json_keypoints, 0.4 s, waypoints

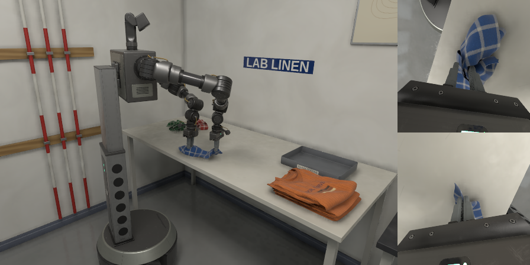R 480 -267 72, 0 0 -100, -85 -52 0, 2. L 362 -124 62, -8 -2 -100, 88 46 -8, 24. Base. Camera -388 -1642 736, 45 83 -32, 88 -47 1
{"right": {"points": [479.6, -266.8, 192.2, 489.3, -260.7, 72.2, 470.2, -272.3, 72.2]}, "left": {"points": [371.5, -121.5, 181.7, 381.0, -113.6, 60.4, 342.0, -134.0, 64.0]}, "base": [0.0, 0.0, 0.000]}

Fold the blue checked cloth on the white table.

{"right": {"points": [479.9, -266.8, 192.4, 488.5, -261.3, 72.5, 471.4, -271.8, 72.4]}, "left": {"points": [383.6, -126.7, 182.2, 388.1, -128.0, 60.3, 350.0, -149.3, 67.1]}}
